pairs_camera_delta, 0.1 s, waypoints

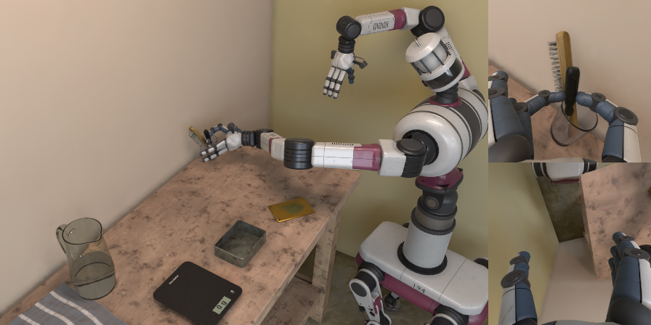R 378 -297 1871, 0 82 58, -67 43 -60, 126, tips 0 -75 145, 23 74 147, 0 74 147, -23 74 147. L -147 -98 1915, -97 -2 23, 16 -81 56, 14, tips 0 18 129, 23 -94 136, 0 -13 131, -23 -93 137. Camera 1144, 0 -82 -58

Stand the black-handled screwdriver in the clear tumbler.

L: position x=+0 y=+0 z=+0 grip=+11 thumb thumb_x=+0 thumb_y=+6 thumb_z=+1 index index_x=+0 index_y=+0 index_z=+0 middle middle_x=+0 middle_y=-7 middle_z=+0 ring ring_x=+0 ring_y=-2 ring_z=-1
